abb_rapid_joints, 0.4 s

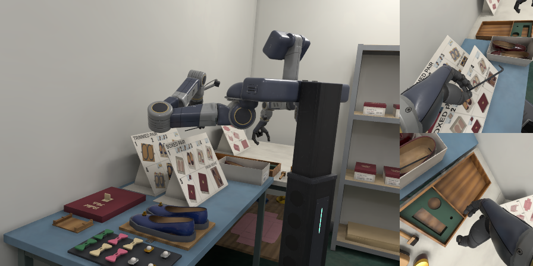R joints 48 94 -108 37 109 -65 -50, 600 -509 176, -22 -39 -89, 79 46 -39, 58, tips 15 10 124, 24 84 126, 7 83 125, -10 41 66, -22 39 59. L joints 58 88 -57 116 94 -93 48, 389 152 333, -26 -19 -95, -94 27 20, 0, tips 15 -39 125, 24 -54 126, 7 -54 125, -10 -42 58, -21 -42 52. Torso joints 625. Base. Camera -835 1096 553, 78 -60 -16, -60 -80 6
T_ROB_R: MoveAbsJ [48.0,94.5,-108.3,37.1,109.5,-64.8,-50.4], vmax, fine, tool0;
T_ROB_R: g_MoveTo 58.4;
T_ROB_R: Set_thumb [14.8,9.9,124.1];
T_ROB_R: Set_index [23.7,83.7,125.5];
T_ROB_R: Set_middle [6.7,83.0,125.0];
T_ROB_R: Set_ring [-10.3,40.6,66.3];
T_ROB_R: Set_little [-21.6,39.0,59.3];
T_ROB_L: MoveAbsJ [58.2,87.8,-57.2,115.8,94.0,-93.2,48.2], vmax, fine, tool0;
T_ROB_L: g_MoveTo 0.2;
T_ROB_L: Set_thumb [14.8,-39.2,124.5];
T_ROB_L: Set_index [24.0,-54.3,125.7];
T_ROB_L: Set_middle [6.6,-54.4,125.4];
T_ROB_L: Set_ring [-9.7,-41.8,58.0];
T_ROB_L: Set_little [-21.5,-41.6,52.3];
Set_torso [624.6];
Set_base [0.0,0.0,0.0];

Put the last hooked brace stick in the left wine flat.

T_ROB_R: MoveAbsJ [48.1,94.8,-108.2,37.2,109.6,-65.1,-50.3], vmax, fine, tool0;
T_ROB_R: g_MoveTo 58.1;
T_ROB_R: Set_thumb [14.6,10.0,124.2];
T_ROB_R: Set_index [23.6,84.4,125.5];
T_ROB_R: Set_middle [6.6,82.8,125.0];
T_ROB_R: Set_ring [-10.4,40.7,66.5];
T_ROB_R: Set_little [-21.4,38.9,59.3];
T_ROB_L: MoveAbsJ [37.0,88.0,-62.9,109.6,87.6,-86.8,52.1], vmax, fine, tool0;
T_ROB_L: g_MoveTo 0.0;
T_ROB_L: Set_thumb [15.6,-47.8,121.8];
T_ROB_L: Set_index [23.1,-50.3,124.3];
T_ROB_L: Set_middle [6.2,-50.0,123.5];
T_ROB_L: Set_ring [-9.9,-41.3,58.5];
T_ROB_L: Set_little [-20.6,-40.8,52.9];
Set_torso [621.0];
Set_base [0.0,-0.1,0.0];
